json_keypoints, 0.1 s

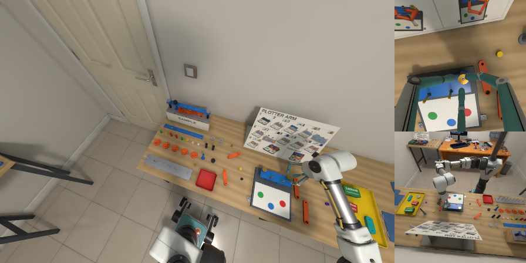R 631 -381 883, 0 1 -100, -52 -85 -1, 28, tips 0 -20 198, 18 8 198, -17 14 199. Base. Camera 242 21 1677, 44 24 -87, 47 -88 -1
{"arm": {"points": [630.6, -381.6, 1003.4, 643.3, -360.1, 883.6, 618.2, -401.1, 883.2], "thumb": [0.0, -19.7, 198.2], "index": [17.8, 8.4, 198.4], "middle": [-17.3, 13.7, 199.0]}, "base": [0.0, 0.0, 0.000]}

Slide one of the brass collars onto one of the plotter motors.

{"arm": {"points": [639.7, -321.1, 1032.9, 650.6, -296.3, 913.0, 629.8, -345.4, 912.8], "thumb": [0.0, -22.7, 199.2], "index": [20.8, 11.4, 199.4], "middle": [-20.3, 12.7, 200.0]}, "base": [0.1, -0.1, 0.000]}
